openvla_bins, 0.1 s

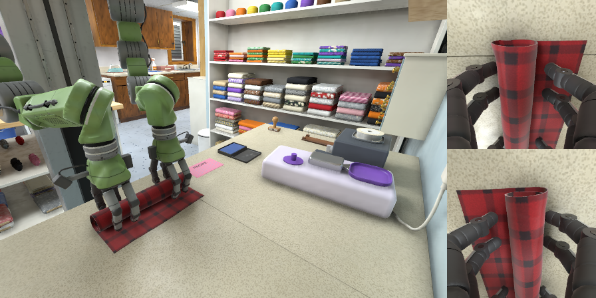R -245 151 481, 2 93 37, -76 -23 61, 55, tips 18 -36 146, 18 35 146, -18 35 147, -18 -36 147. L -147 106 585, 2 92 38, 75 24 -61, 54, tips 19 35 146, 18 -35 146, -18 -35 146, -18 36 147. Base. Camera 358, 1 -91 -41

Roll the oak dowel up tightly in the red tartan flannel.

132 128 124 129 127 130 112 128 128 128 128 128 128 128 128 128 128 128 128 131 128 124 129 127 130 111 128 128 128 128 128 128 128 128 128 128 128 128 128 128 128
